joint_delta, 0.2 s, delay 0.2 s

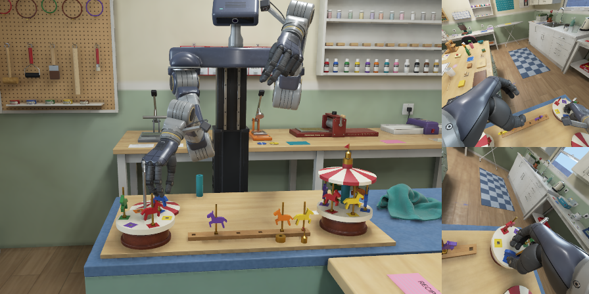R joints -13 47 24 76 -31 -79 22, 648 -274 132, 9 2 -100, 81 -59 6, 22, tips 14 28 124, 24 65 125, 6 65 125, -10 40 66, -22 39 59. L joints -15 89 6 51 9 -96 27, 666 -6 434, 0 -50 -87, -100 0 0, 47, tips 15 -16 125, 24 -78 125, 7 -78 125, -10 -41 66, -21 -39 60. Torso joints 632. Base. Camera 1675 -220 470, -97 10 -21, 10 100 1

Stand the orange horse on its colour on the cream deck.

R449547466456470476548499t500500500i500500500m500500500r500500500l500500500 L500500500500500500500501t500500500i500500500m500500500r500500500l500500500 B500500500
